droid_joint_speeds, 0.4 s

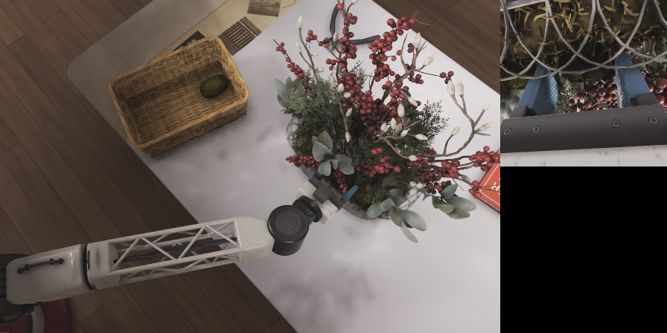R joints 30 58 24 16 80 32 -86, 1291 -614 176, 98 4 -21, -4 100 0, 67. Camera 974 -725 1124, 18 28 -94, 75 -66 -5

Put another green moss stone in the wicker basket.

[0.00, 0.02, -0.02, -0.01, -0.01, 0.00, 0.01, 0.28]
